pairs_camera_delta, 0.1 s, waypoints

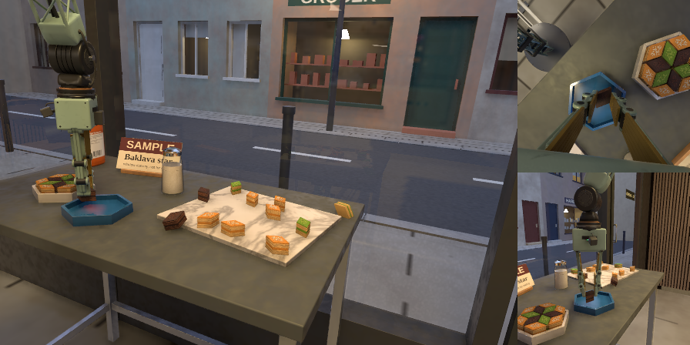R -483 34 1002, -5 96 28, -24 -28 93, 33. Base. Camera 420, 5 -96 -28

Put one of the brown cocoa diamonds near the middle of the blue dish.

position x=-1 y=+16 z=+5 rotation rx=+0.3 ry=-0.9 rz=-0.1 grip=-1 | base forward=-1 left=+0 turn_left=+0.0
